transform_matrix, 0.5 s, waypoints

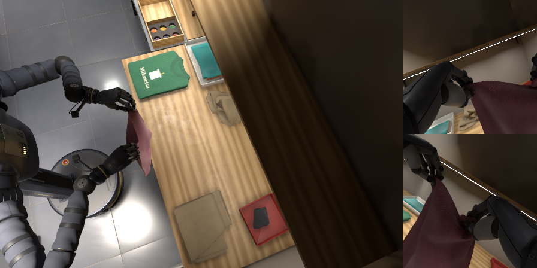R 526 -175 1178, 60 31 -74, 72 21 67, 0, tips 18 50 120, 21 62 127, 4 55 125, -13 50 122, -27 53 110. L 570 -23 1209, 58 -48 -66, -71 11 -70, 0, tips 16 -47 121, 22 -58 125, 4 -57 124, -13 -53 122, -28 -55 109. Base. Camera 632 -485 2136, 18 27 -95, 93 -37 7
right matrix: -0.359 0.716 0.599 0.526 0.928 0.205 0.310 -0.175 0.099 0.667 -0.738 1.178; gripper: 0.000; thumb: 0.018 0.050 0.120; index: 0.021 0.062 0.127; middle: 0.004 0.055 0.125; ring: -0.013 0.050 0.122; little: -0.027 0.053 0.110
left matrix: -0.406 -0.705 0.581 0.570 -0.872 0.108 -0.478 -0.023 0.274 -0.701 -0.659 1.209; gripper: 0.000; thumb: 0.016 -0.047 0.121; index: 0.022 -0.058 0.125; middle: 0.004 -0.057 0.124; ring: -0.013 -0.053 0.122; little: -0.028 -0.055 0.109
base: 0.000 0.000 0.000

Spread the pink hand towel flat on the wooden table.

right matrix: -0.458 0.699 0.548 0.524 0.876 0.252 0.411 -0.115 0.149 0.669 -0.728 1.143; thumb: 0.021 0.078 0.102; index: 0.019 0.034 0.115; middle: 0.005 0.044 0.120
left matrix: -0.263 -0.675 0.690 0.567 -0.964 0.159 -0.213 0.003 0.034 -0.721 -0.692 1.269; thumb: 0.021 -0.076 0.103; index: 0.020 -0.036 0.115; middle: 0.005 -0.048 0.120
